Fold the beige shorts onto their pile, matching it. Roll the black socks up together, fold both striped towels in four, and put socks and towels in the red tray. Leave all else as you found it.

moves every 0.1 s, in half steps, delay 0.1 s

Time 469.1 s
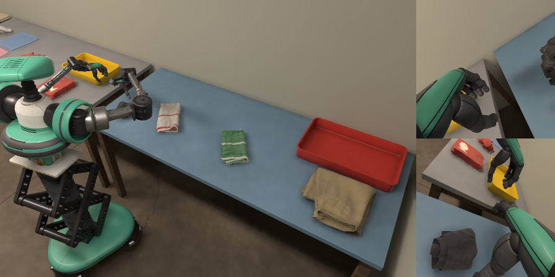C543 R371786661496600505434494575096t515465607i521629608m504630609r488630606l469625584e420741564 L333780697518597514451521416045t515483624i521423626m504424625r487423621l472421609e246773629

R487508498497472496500
R494504499
hold
R500500498500500500500
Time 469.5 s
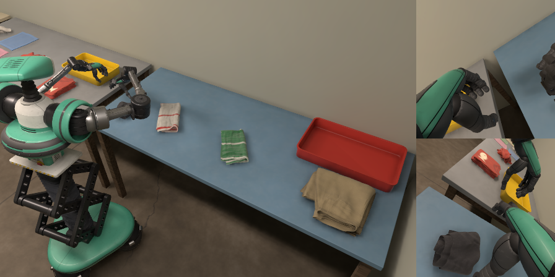C543 R368787661497600502421496562096t515465607i521629608m504630609r488630606l469625584e417743568 L333780697518597514451521416045t515483624i521423626m504424625r487423621l472421609e246773629

hold
R500502500500498500500
R494524499498492498500
R489550498497484496500e488514514
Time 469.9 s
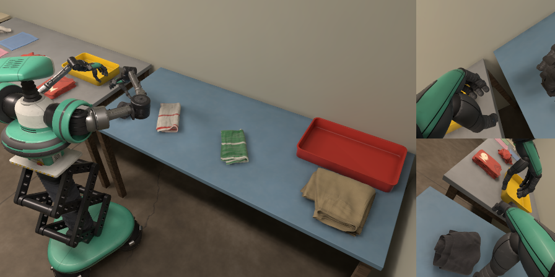C543 R368788661497600502421496561096t515465607i521629608m504630609r488630606l469625584e417743568 L333780697518597514451521416045t515483624i521423626m504424625r487423621l472421609e246773629

R487568496497478496500e483520517
R491568498499478496500
R493564497499484496500
R498562498500490498500
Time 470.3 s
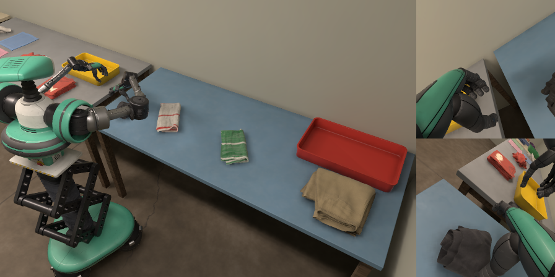C543 R366801660499600500413499549096t515465607i521628608m504630609r488630606l469625584e414747571 L333780697518597514451521416045t515483624i521423626m504424625r487423621l472421609e246773629

R498558500
R500556500
R500548498
R500542498
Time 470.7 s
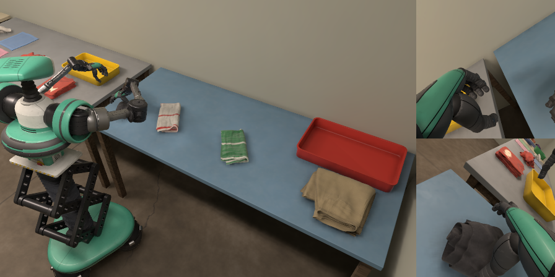C543 R366813660500600500412500547096t515465607i521628608m504630609r488630606l469625584e411752572 L333780697518597514451521416045t515483624i521423626m504424625r487423621l472421609e246773629

R500532500
R500528498
R500516500
hold
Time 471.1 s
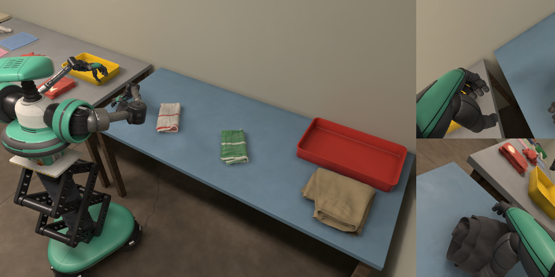C543 R366819660500600500412500547096t515465607i521628608m504630609r488630606l469625584e410756572 L333780697518597514451521416045t515483624i521423626m504424625r487423621l472421609e246773629

R500500500
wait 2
Rt500503504i500495504m500494505r500494505l502496505
Rt500510508i500490508m500488509r500489509l503491510
Rt500511509i500489509m500487510r500487510l502489511
Rt500509507i500489509m500487509r500487509l501489510
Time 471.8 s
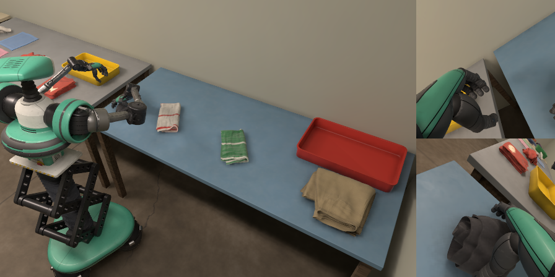C543 R366820660500600500412500547096t515468611i521624612m504624614r488624610l471620589e410756572 L333780697518597514451521416045t515483624i521423626m504424625r487423621l472421609e246773629

Rt501506504i500488508m500487508r500487508l500489509
Rt500504502i500486507m500486505r500487505l500490507
Rt500504502i500484505m500486502r500487502l500491506
Rt500506503i500488502m500488500r500489500l501491505
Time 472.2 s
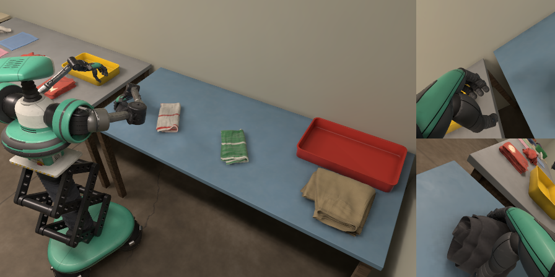C543 R366820660500600500412500547096t515479618i521608623m504607625r488607621l472606601e410756572 L333780697518597514451521416045t515483624i521423626m504424625r487423621l472421609e246773629

Rt500508504i500492501m500488500r500488500l501493504
Rt500510504i500491500m500488500r500487500l500491504
Rt500511503i500488500m500488500r500487500l500490503
Rt500510502i500489500m500488500r500488500l500491502
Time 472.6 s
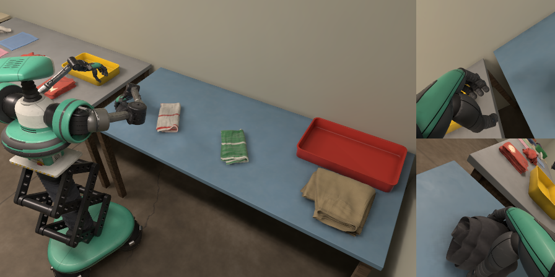C543 R366820660500600500412500547090t515487623i521594626m504590625r488591621l472595607e410756572 L333780697518597514451521416045t515483624i521423626m504424625r487423621l472421609e246773629

Rt500509501i500489500m500489500r500489500l500489501
Rt500511500i500490500m500495500r500495500l500494500
Rt500511500i500495500m500496500r500497500l500495500
Rt500511500i500497500l500496500
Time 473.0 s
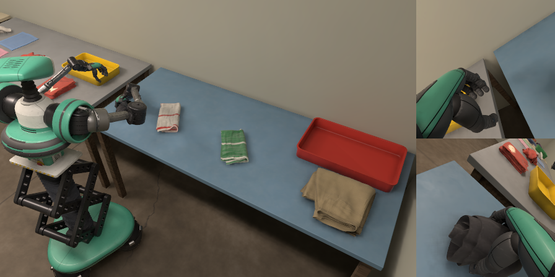C543 R366819660500600500412500547063t515500625i521579626m504577625r488577621l472582609e410756572 L333780697518597514451521416045t515483624i521423626m504424625r487423621l472421609e246773629

Rt500511500i500498500
Rt500512500
Rt500504500i500496500m500497500r500494500l500495500
Rt501508499i500491499m500493499r500490500l500491500
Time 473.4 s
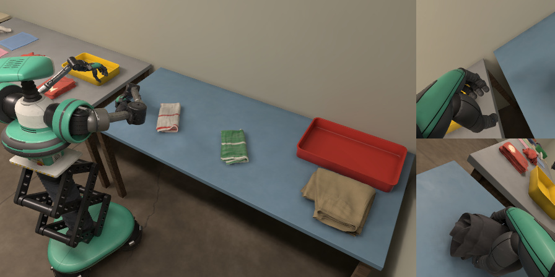C543 R366820660500600500412500547047t515513625i521576626m504576625r488577621l472578609e410756572 L333780697518597514451521416045t515483624i521423626m504424625r487423621l472421609e246773629

Rt501512498i500489498m500492499r500490500l500491500
Rt501510499m500493499r500493500l500493500
Rt500504500i500495500m500495500r500494500l500494500
Rr500495500l500495500
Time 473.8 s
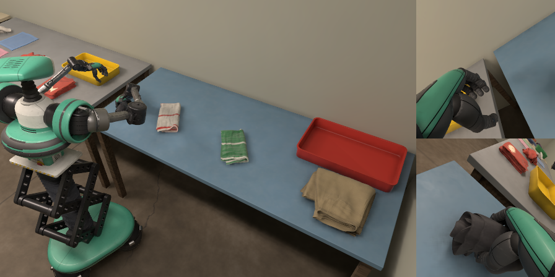C543 R366820660500600500412500547028t516523623i521566624m504567625r488566622l472568609e410756572 L333780697518597514451521416045t515483624i521423626m504424625r487423621l472421609e246773629

Rt500499500m500497500r500495500l500495500
Ri500497500m500497500r500496500l500496500
Rr500497500l500497500
Rm500498500r500498500
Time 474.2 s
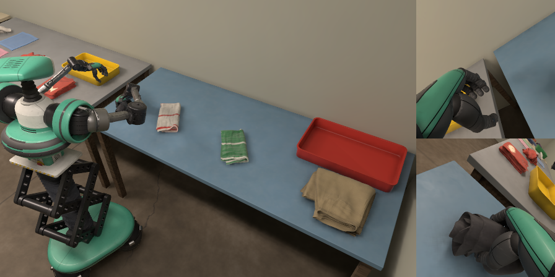C543 R366819660500600500412500547027t516522624i521564625m504564625r488560622l472561609e410756572 L333780697518597514451521416045t515483624i521423626m504424625r487423621l472421609e246773629

Rr500498500l501498500
hold
Rt499501500m500499500
Rr500499500l500499500
hold
Rm500499500r500499500
hold
Rr500499500
Ri500498500
hold
Rm500499500l500499500
Rr500499500
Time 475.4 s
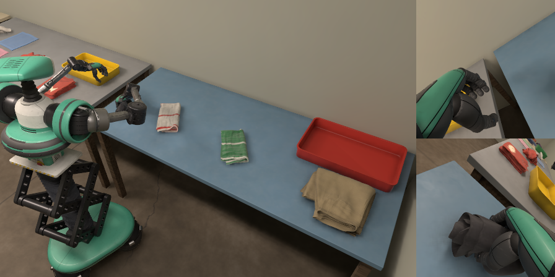C543 R366819660500600500412500547025t515521624i521561625m504561625r488556622l473557609e410756572 L333780697518597514451521416045t515483624i521423626m504424625r487423621l472421609e246773629

hold
Rm500499500
Rt500502500
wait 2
Ri500498500m500499500r500499500l500499500
hold
Rt500502500
Rm500498500r500499499
Ri500498500l500499500
Rt500503500r500499500
Rr500498500l500499500
Rt500503500i500498500m500498500l500499500
Rt500503500i500497500l500499500
Rt500503500r500498500l500499500
Rt500504500i500497499m500498499l500498500
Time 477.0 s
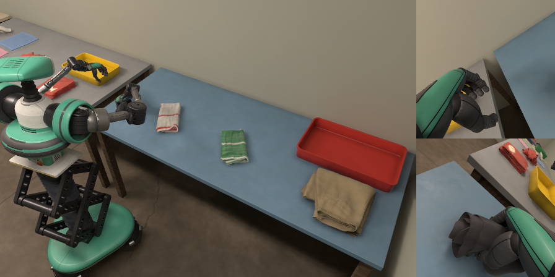C543 R366819660500600500412500547020t515524625i521559626m504558626r488553622l472554609e410756572 L333780697518597514451521416045t515483624i521423626m504424625r487423621l472421609e246773629

Ri500496499m500497499r500497500l500498500
Rt500504499l500498500
hold
Rt500504500l500499500
Rt500504500
hold
Ri500497500m501498500r500499500l500499500
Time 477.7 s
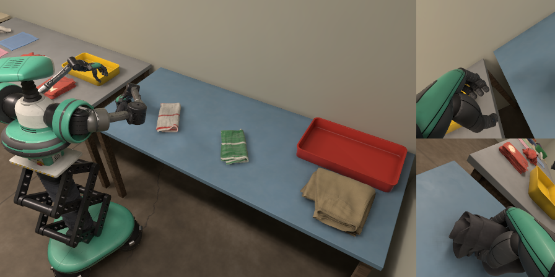C543 R366819660500600500412500547017t515525625i521557626m503556625r487550622l472552609e410756572 L333780697518597514451521416045t515483624i521423626m504424625r487423621l472421609e246773629

hold
Rt500505499r500498500
Ri499496499m500497499l500499500
R500500500
R500484500t500505499e506486501
R500466500
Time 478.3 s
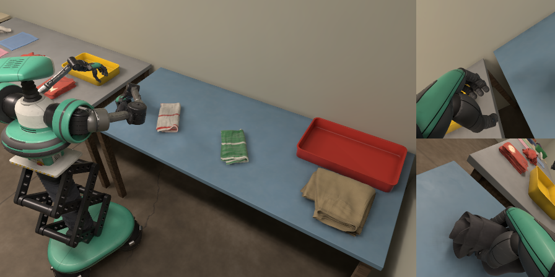C543 R366819660500600500412500547015t515525625i521556626m504554626r487549622l472550609e410756572 L333780697518597514451521416045t515483624i521423626m504424625r487423621l472421609e246773629

R500452500
R500448500
R500448500
R500450500
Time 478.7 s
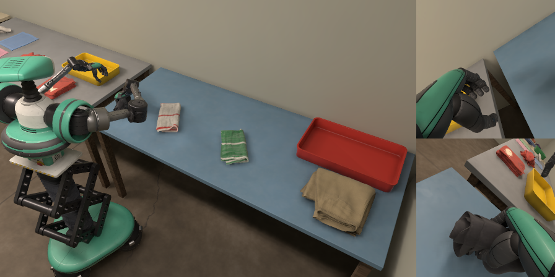C543 R366812660500600500412500547015t515525625i521556626m504554626r487549622l472550609e412752572 L333780697518597514451521416045t515483624i521423626m504424625r487423621l472421609e246773629

R500452500500502500500
R502452502500506500500
R504452501500512502500
R506452501501516504500e516476489
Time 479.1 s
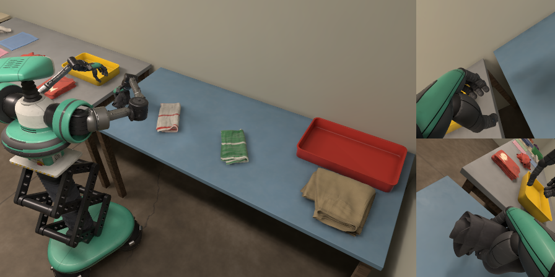C543 R366802660500600500412500548015t515525625i521556626m504554626r487549622l472550609e413748572 L333780697518597514451521416045t515483624i521423626m504424625r487423621l472421609e246773629

R510452500501518504500
R514454501502518502500
R517454503502518502500
R519454505503518504500
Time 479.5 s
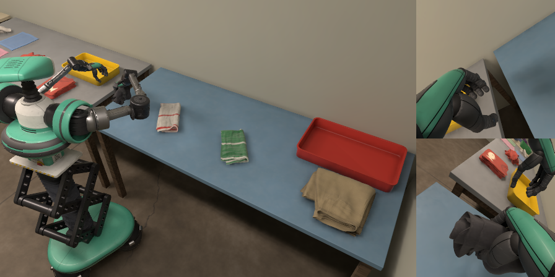C543 R368793660498600501419498558015t514525625i521556626m504554626r487549622l472550609e417744569 L333780697518597514451521416045t515483624i521423626m504424625r487423621l472421609e246773629

R523454504501518504500
R523458504500518502500
R515470503502512502500
hold
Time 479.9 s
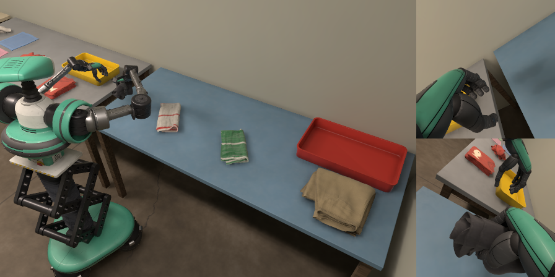C543 R372784661496600503427495568014t514525625i521556626m504554626r487549622l472550609e419741566 L333780697518597514451521416045t515483624i521423626m504424625r487423621l472421609e246773629

R500498500
hold
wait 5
R520494508502512500500 L498492502502502500500
R542488517504522501500 L497484505502506500500
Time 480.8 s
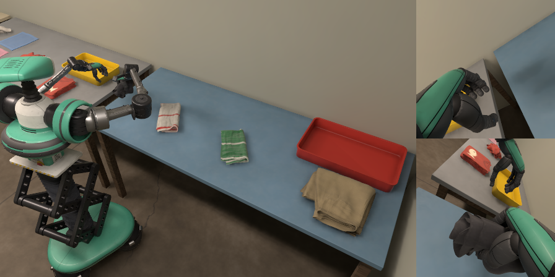C543 R373782662496600504428494569014t514526625i521556626m504554626r487549622l472550609e420740566 L333780697518597514451521416045t515483624i521423626m504424625r487423621l472421609e246773629

R555484520504528501500 L495478507504508499500
R555484520504528501500e510486486 L497480507504508501500
R553484521504528501500e508484488 L497480507504506501500
R553484521506528501500 L495482507502506500500
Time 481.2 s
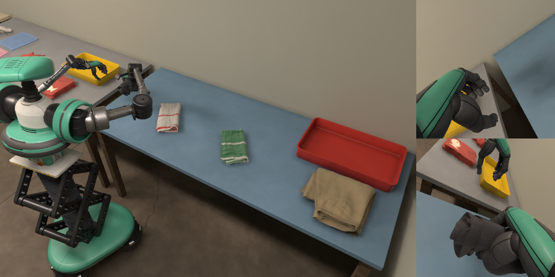C543 R382780665496600507441492580014t514526625i521556626m504554626r487549622l472550609e421739563 L333776698519597515447523418045t515483624i521423626m504424625r487423621l472421609e245771630

R553486521506528501500 L495480507502506500500
R551486521506526501500 L495480507504508499500
R553484523504526501500 L495478507504508501500
R553484521504528501500 L495480507504508501500
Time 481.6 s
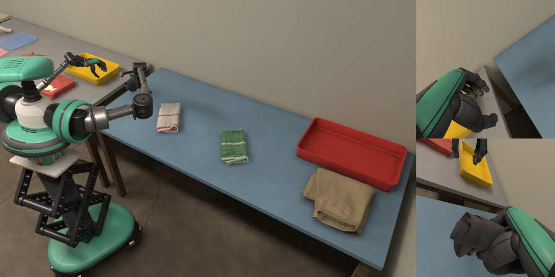C543 R393777670497599512457488589014t514526625i521556626m504554626r487549622l472550609e422737561 L332773700520597516443525421045t515483624i521423626m504424625r487423621l472421609e245770631

R551484521506528501500 L495480507504506499500
R553486521506528501500 L495482507504506499500
R553486521506528501500 L497480507502506500500
R553486521504528501500 L497480507502508502500
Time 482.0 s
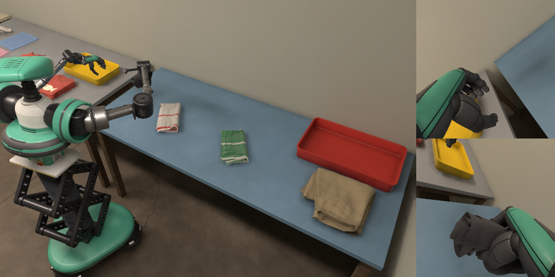C543 R403774674498599515475485596014t514526624i521555626m504554626r487549622l472550609e423736561 L331769701520596518440527425045t515483624i521423626m504424625r487423621l472421609e244768632

R551486521504528499500 L497480507504508499500
R551484523506528499500 L495480507504508499500
R551484523506526499500e496486509 L495480507504506499500
R551484521506526501500 L495480507504506501500
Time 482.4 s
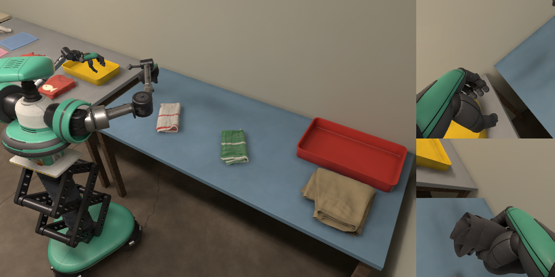C543 R414771679501598519494481598014t514526624i521555626m504554626r487549622l472550609e422735562 L331765703521596519435528429045t515483624i521423626m504424625r487423621l472421609e244766633

R553484521506528501500 L495482507504506501500
R553486521504528501500 L495480507502508500500
R551486523504528501500 L495480507502508500500
R547484522506526501500 L497480505504506499500
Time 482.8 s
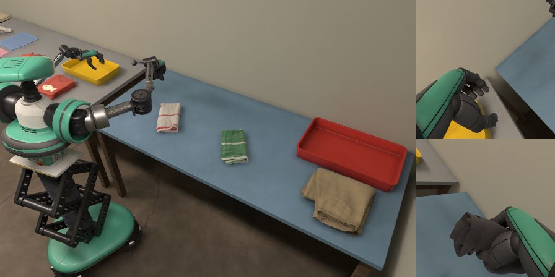C543 R425768683503598522512478597014t514526624i521555626m504554626r487549622l472550609e421733565 L330761704522596520432530433045t515483624i521423626m504424625r487423621l472421609e244764634

R531490512504518499500 L498488502502504500500
R513494504
L500498500
hold
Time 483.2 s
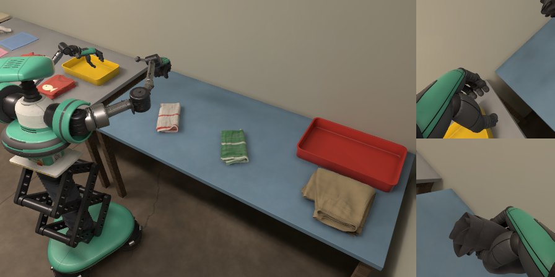C543 R431766686506597523524476594014t514526624i521555626m504554626r487549622l472550609e419732568 L329759705523595521430531436045t515483624i521423626m504424625r487423621l472421609e244763635

hold
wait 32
B500499500
B500496500
B500492499
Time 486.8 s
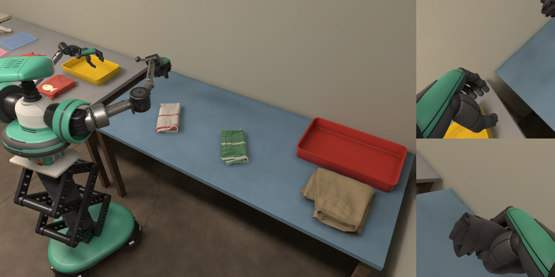C543 R431766686506597523524476594014t514526624i521555626m504554626r487549622l472550609e419732567 L330759705523595521430531435045t515483624i521423626m504424625r487423621l472421609e244763635

B500487499
B500483498
B500479498
B500476497
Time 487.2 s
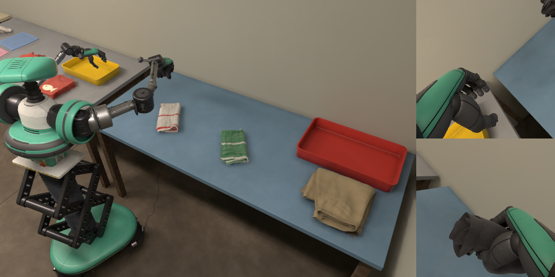C543 R437766684506597523525476594014t514526624i521555626m504554626r487549622l472550609e423732565 L335759703523595520430531436045t515483624i521423626m504424625r487423621l472421609e249763633

B499472497
B499468497
B499464496
L502498498 B500460496
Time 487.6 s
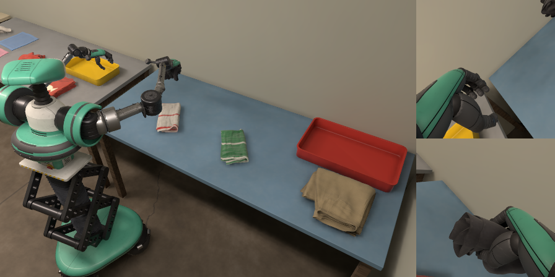C543 R448766678506597523525476594014t514526624i521555626m504554626r487549622l472550609e434732560 L347759698523595520429531436045t515483624i521423626m504424625r487423621l472421609e259763629

B500457495
B500454495
B499451495
B499448495
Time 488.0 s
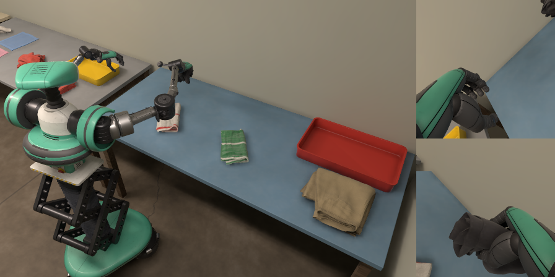C543 R467766669507597523527476593014t514526624i521555626m504554626r487549622l472550609e449732552 L366759691523595520428531437045t515483624i521423626m504424625r487423621l472421609e276763623

B499445494
B499442494
B499439494
B499437494
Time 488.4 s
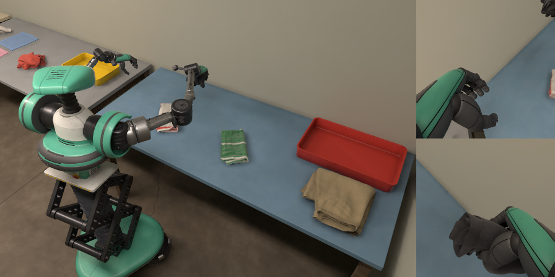C543 R489766657507597523528476593014t514526624i521555626m504554626r487549622l472550609e470732541 L388759681524595520427531438045t515483624i521423626m504424625r487423621l472421609e297763615

B499435493
B499433493
B499431492
B499430492
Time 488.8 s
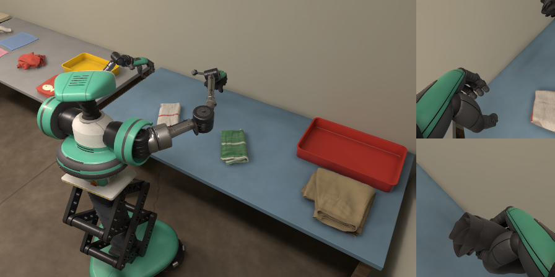C543 R516766643507597523530476592014t514526624i521555626m504554626r487549622l472550609e493732528 L415759669524595519426531440045t515483624i521423626m504424625r487423621l472421609e323763605

B499429492
B499428493
B499426493
B499426493
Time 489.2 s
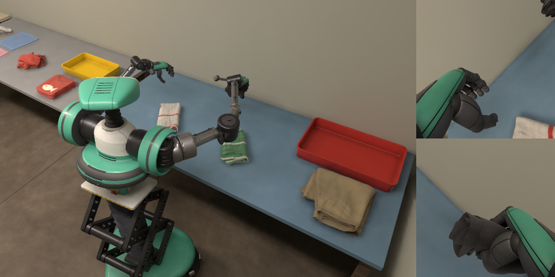C543 R544766627508597523532476592014t514526624i521555626m504554626r487549622l472550609e519732512 L444759655524595519425531441045t515483624i521423626m504424625r487423621l472421609e350763593

B498425492
B498426492
B499425492
B499426492
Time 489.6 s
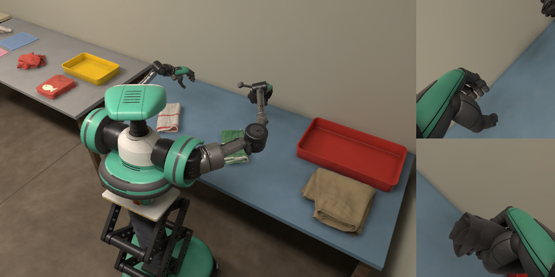C543 R574766610508597523534476591014t514526624i521555626m504554626r487549622l472550609e546732495 L474759639525595518424531443045t515483624i521423626m504424625r487423621l472421609e379763580

B499426492
B499428492
B499428493
B499430493
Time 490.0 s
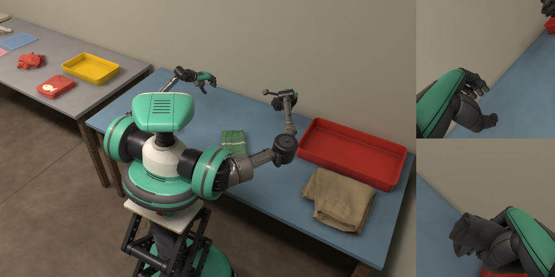C543 R603766592509597522536476590014t514526624i521555626m504554626r487549622l472550609e572732478 L504759624525595518422531445045t515483624i521423626m504424625r487423621l472421609e407763567

B499431493
B499433492
B498434493
B499436493
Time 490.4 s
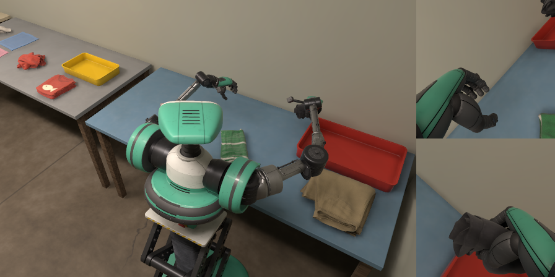C543 R629766575509597522538476589014t514526624i521555626m504554626r487549622l472550609e597732462 L531759609525595517421531446045t515483624i521423626m504424625r487423621l472421609e433763553

B499439494
B499441494
B499444494
B499446494
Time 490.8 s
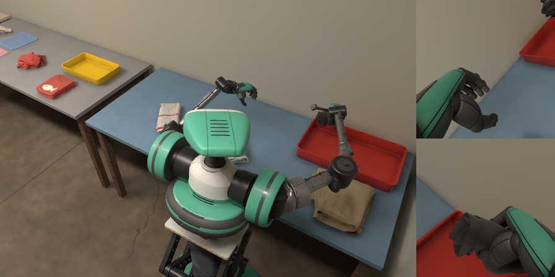C543 R652766560510597522539476589014t514526624i521555626m504554626r487549622l472550609e618732447 L554759595526595517420531448045t515483624i521423626m504424625r487423621l472421609e456763541

B500450495
B499453495
B500456495
B499459496
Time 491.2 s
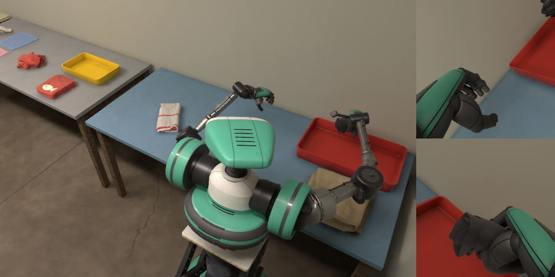C543 R671766547510597522541476588014t514526624i521555626m504554626r487549622l472550609e635732434 L574759584526595516420531449045t515483624i521423626m504424625r487423621l472421609e475763531

B500463497
B499467497
B500471496
B500474497
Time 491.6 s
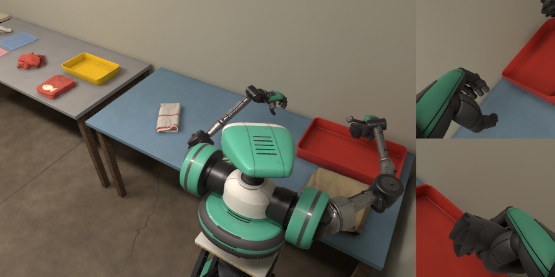C543 R684766537510597522541476588014t514526624i521555626m504554626r487549622l472550609e648732424 L587758575526595516419531450045t515483624i521423626m504424625r487423621l472421609e489763523

B500478498
B499482499
B500487498
B500491499
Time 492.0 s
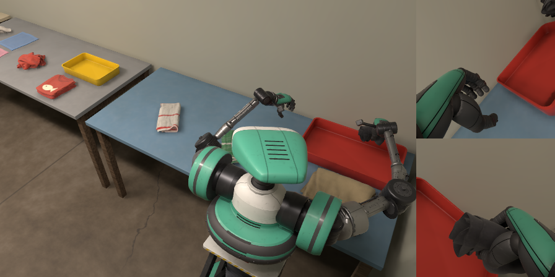C543 R692766532510597522542476588014t514526624i521555626m504554626r487549622l472550609e656732418 L595759570526595516419531450045t515483624i521423626m504424625r487423621l472421609e497763518

B500495499
hold
hold
hold
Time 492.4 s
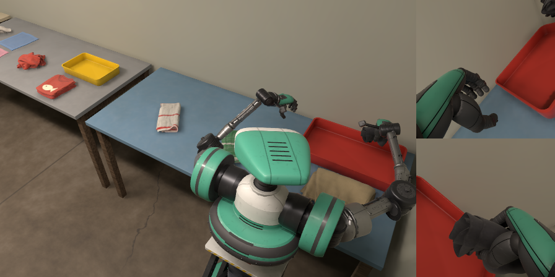C543 R693766530510597522542476587014t514526624i521555626m504554626r487549622l472550609e658732416 L597759569526595516419531450045t515483624i521423626m504424625r487423621l472421609e500763516

hold
hold
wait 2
R498504500e500516502 L500504500
R498522502e499556506 L500520500e508526500
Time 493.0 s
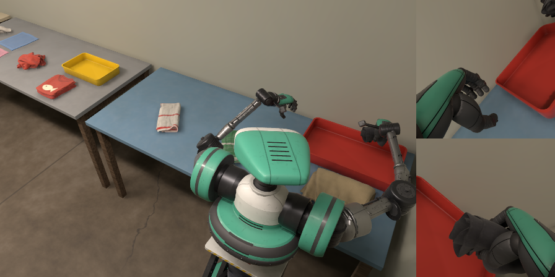C543 R693766530510597522542476587014t514526624i521555626m504554626r487549622l472550609e658732416 L597759569526595516419531450045t515483624i521423626m504424625r487423621l472421609e500763516

R500544502498500500500e500596510 L500542502e512552500
R502558502e500616512 L502556502498500500500e513566502
R502552502e498614513 L502552502e511566506
R500538500e499602514 L500538500e510560508
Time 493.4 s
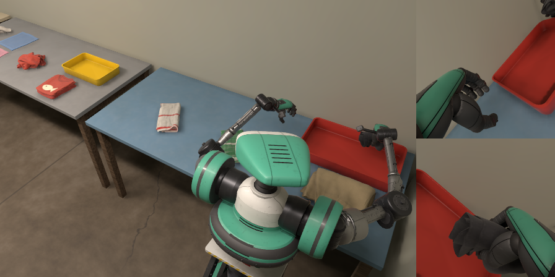C543 R693776531510597521542477588014t514526624i521555626m504554626r487549622l472550609e658748418 L597768569526595515419530450045t515483624i521423626m504424625r487423621l472421609e501771516

R497518496502500500500e497586515 L497520496502500500500e510548510
R497498496e492556514 L497500496e509526506
Re494524509
L500492498
